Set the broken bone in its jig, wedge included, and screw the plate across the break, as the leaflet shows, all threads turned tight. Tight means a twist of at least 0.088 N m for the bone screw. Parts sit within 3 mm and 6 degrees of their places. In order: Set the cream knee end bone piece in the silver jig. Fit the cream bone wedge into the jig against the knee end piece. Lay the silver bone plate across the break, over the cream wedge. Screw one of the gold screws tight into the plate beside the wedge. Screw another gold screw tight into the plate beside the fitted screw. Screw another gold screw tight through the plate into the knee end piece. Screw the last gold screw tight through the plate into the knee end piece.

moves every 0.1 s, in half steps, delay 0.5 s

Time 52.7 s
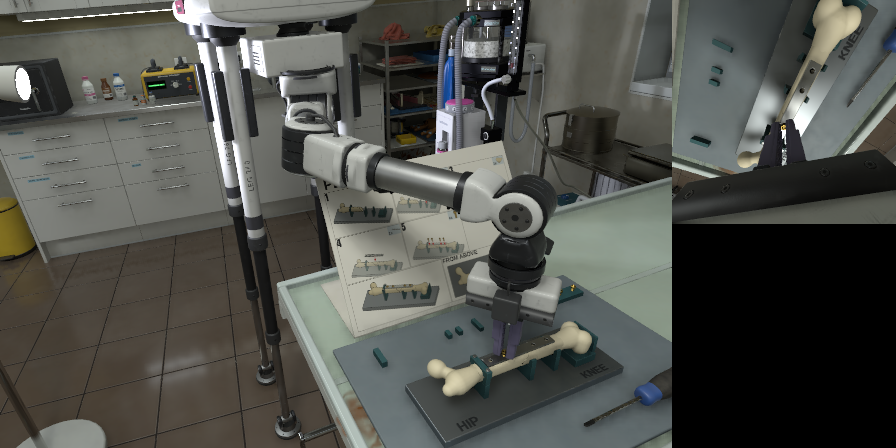C526 R551621373500600501579501439007e484556432

R502502500498614500500
R500502500498614498500
R500502500500612498500
R500502498500612500500
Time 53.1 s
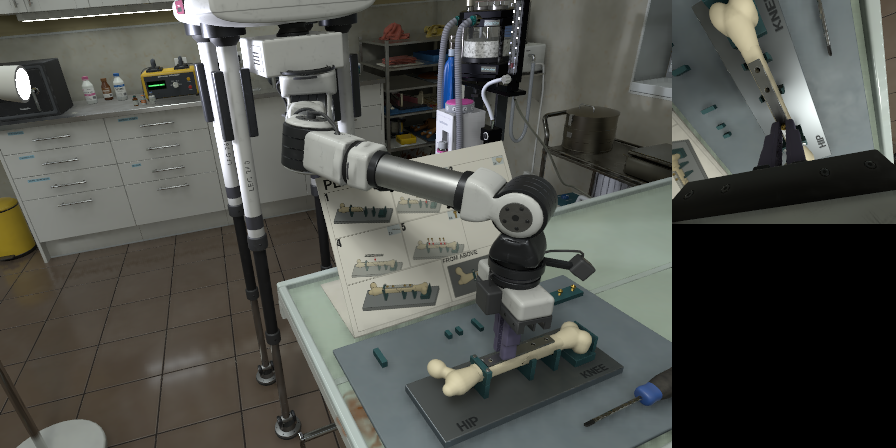C526 R551621373499600501508501400007e484555432

R502502498500614500500
R500502498498614500500
R500502498498612500500
R500502498500612500500
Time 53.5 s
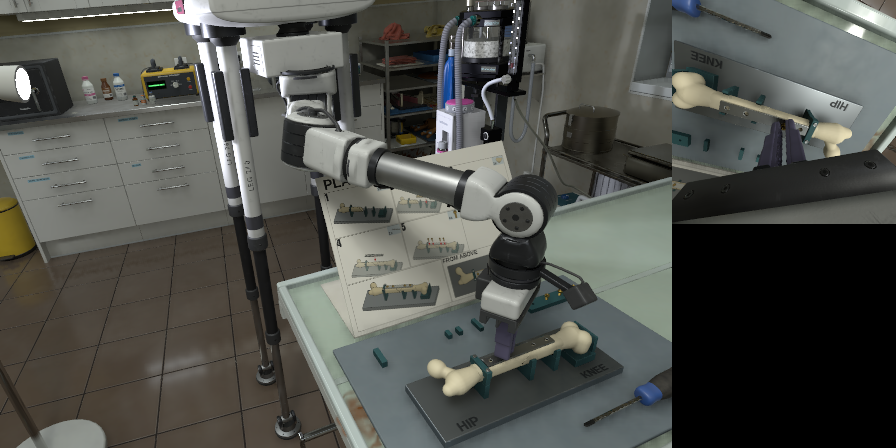C526 R551621373500600500431500428007e484554432

R500502498500614500500
R500502498500614500500e503484504
R500502498498612500500
R500502500498612502500
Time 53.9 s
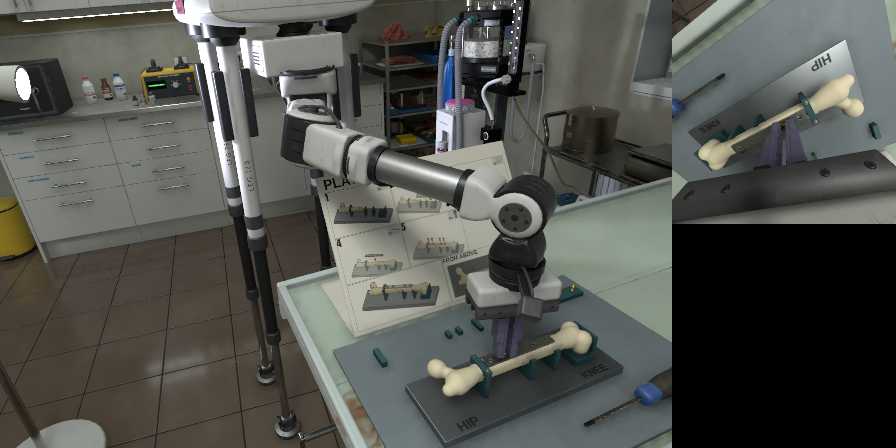C526 R551622373500600501401500513007e485552432

R500502500500614502500
R498502500500606500510
R498502500500566500505
R498502500500524500500
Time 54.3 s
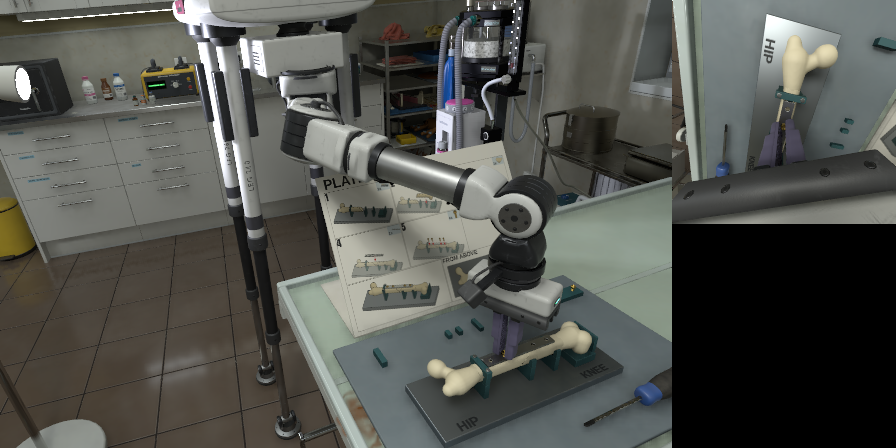C526 R551622373500600501435499576007e485550432

hold
hold
hold
R502498500500492500500
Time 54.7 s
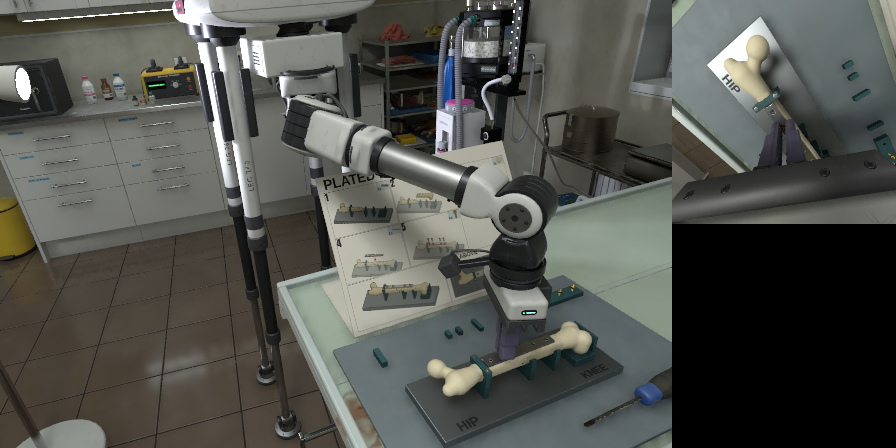C526 R552622373500600501511499599007e486548433

R502498500500454500500
R500500500500412500500
R498502500500392500500
R500502500500388500500
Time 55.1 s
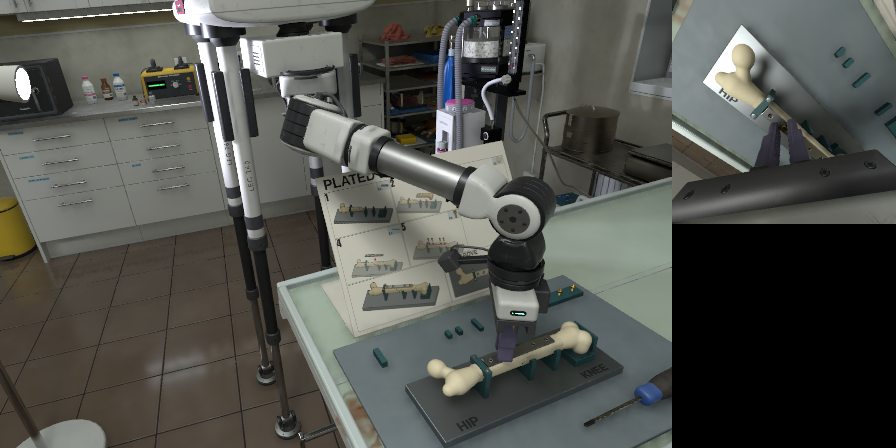C526 R551622373500600501521499598012e486547433

R500500500500386500500
R500500500500386500500
R500500500500386500500
R500500500500388500500
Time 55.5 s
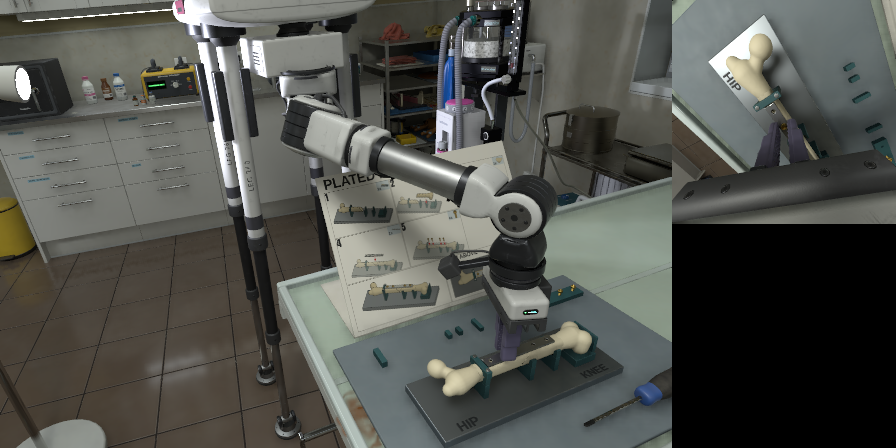C526 R551622373500600501478499598012e485549433

R500500498500388500500
R500500500500388500500
R500500500500386500500
R500500500500386500500
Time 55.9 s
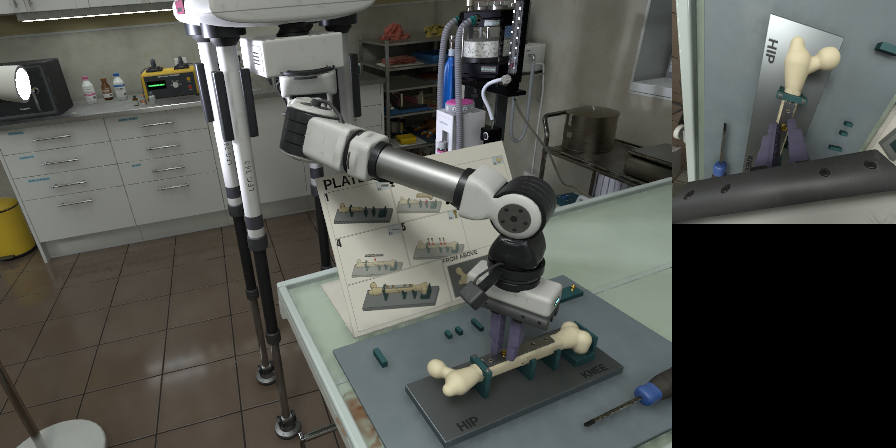C526 R551622373500600501418500558012e485550432

R500500500500388500500
R500500500500388500500
R500500500500386500500
R500500500500386500500
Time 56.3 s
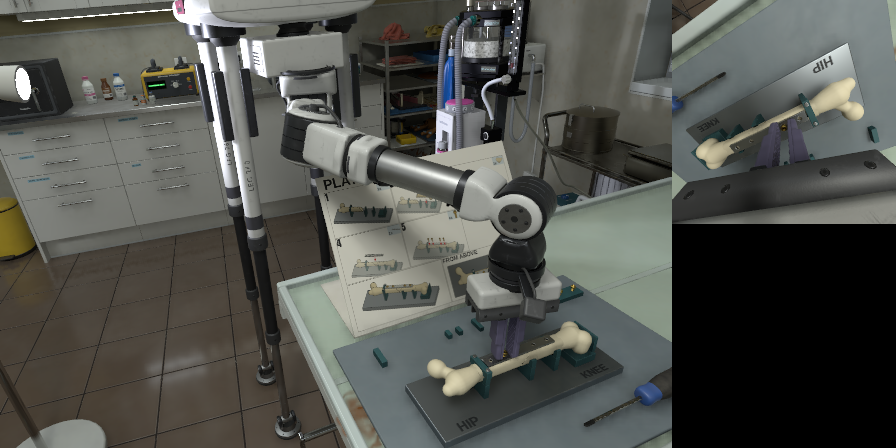C526 R551622373500600501402500479012e485552432

R500500500500388500500
R500500500500388500500
R500500500500386500500
R500500500500386500500
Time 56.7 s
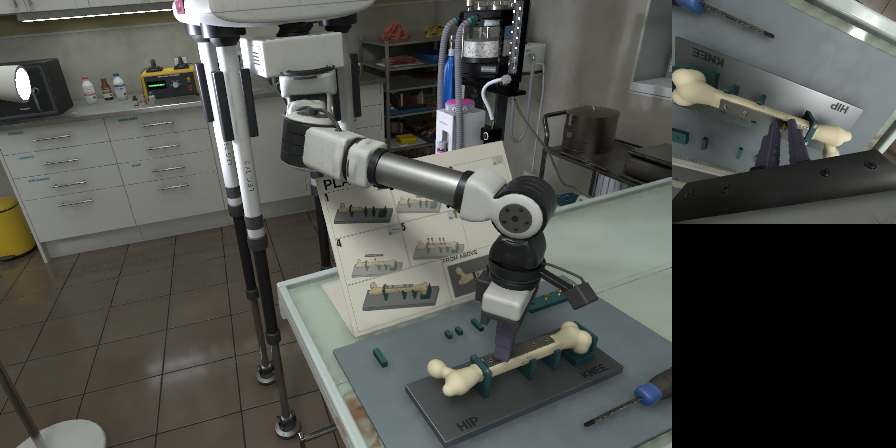C526 R551622373500600501451500413012e484554432

R500500500500388502500
R500500500500388502500
R502500500502386500500
R500500500502386500500
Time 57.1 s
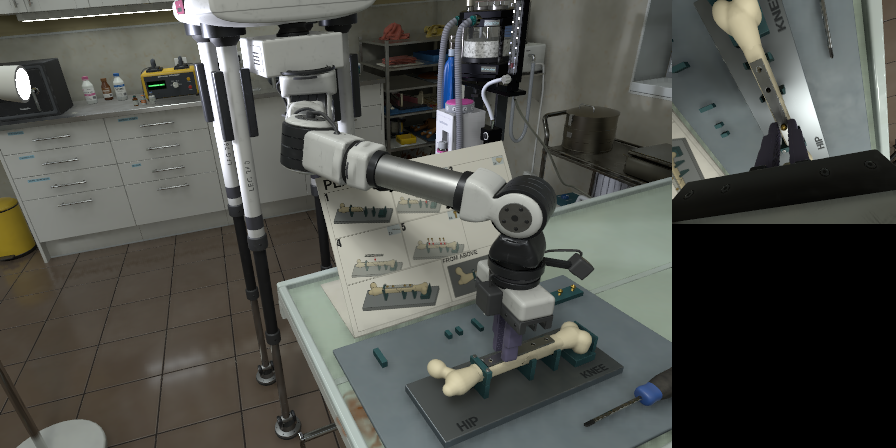C526 R551622373500600500541500409012e484555432

R500500500500388500500
R500500500500396500500
R500500500500434500500
R500500500500474500500
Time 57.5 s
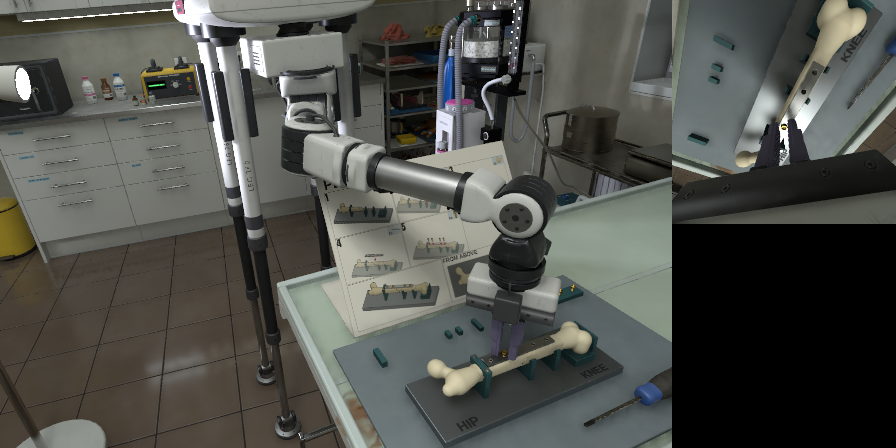C526 R551622373500600500592501460012e484556432

hold
hold
hold
R500498500500502500488
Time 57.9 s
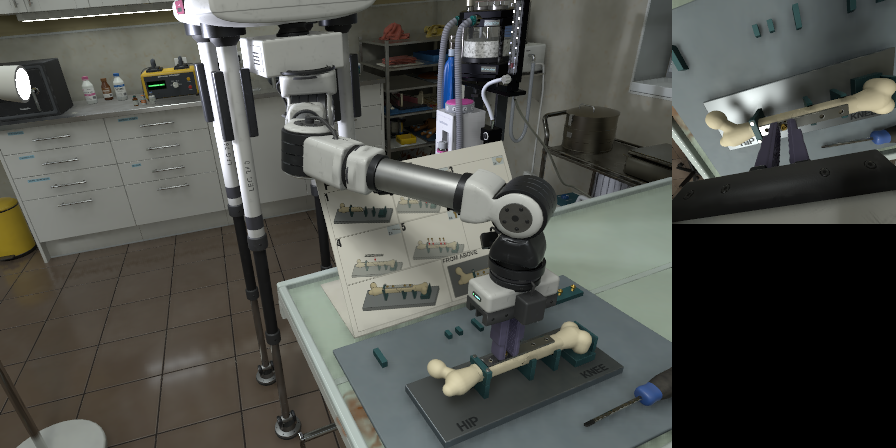C526 R551622373500600501592500539012e484557432

hold
R500500500500500500500
R500500500
hold
hold
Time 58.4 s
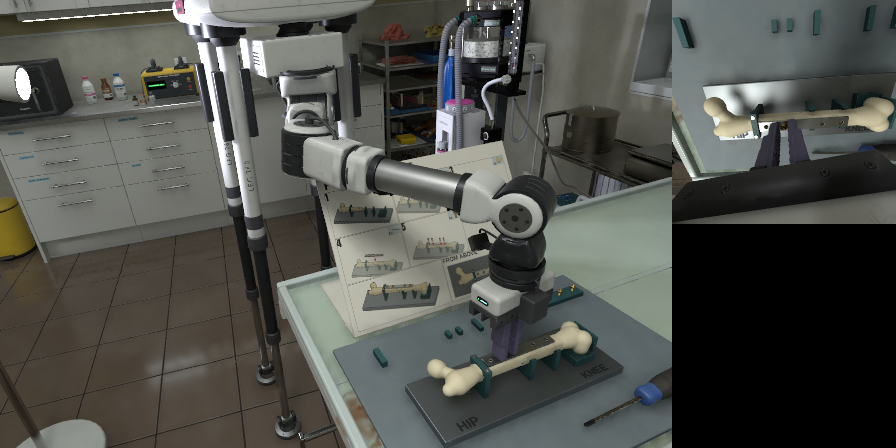C526 R551622373500600501587500550012e484557432

R500500500500508500500
R500500500500546500500
R500500500500588500500
R500500500500608500500
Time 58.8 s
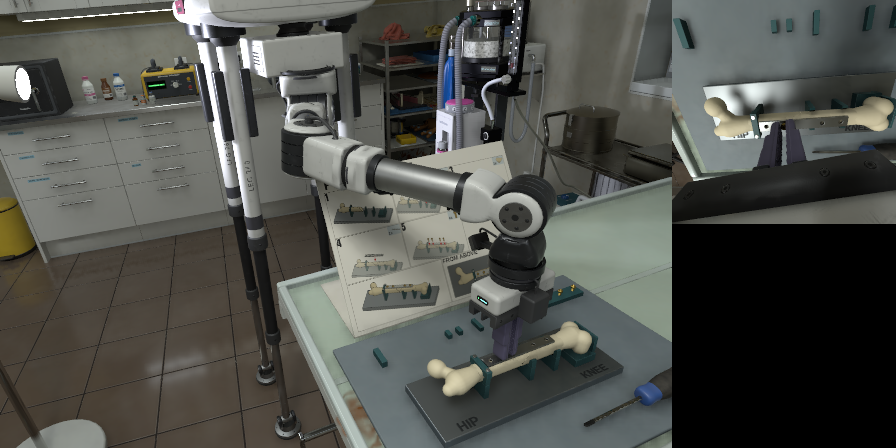C526 R551621373500600501587500549007e484557432

R500500500500612500500
R500500500500614500500
R500500500500614500500
R500500500500612500500
